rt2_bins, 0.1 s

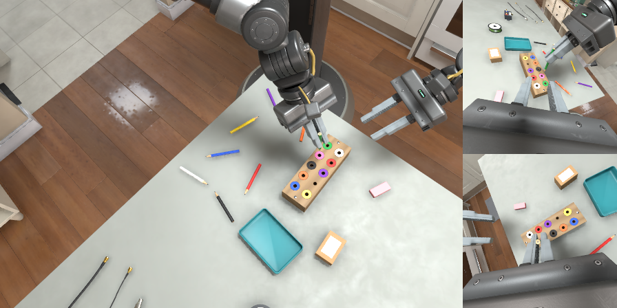R 568 72 122, 33 40 -85, 64 -76 -11, 6. L 537 175 137, 38 -77 -52, -88 -47 4, 32. Camera 919 18 793, -40 -17 -90, -14 98 -13

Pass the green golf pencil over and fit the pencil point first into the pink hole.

0 127 129 125 123 124 129 255 128 128 128 128 128 128 180
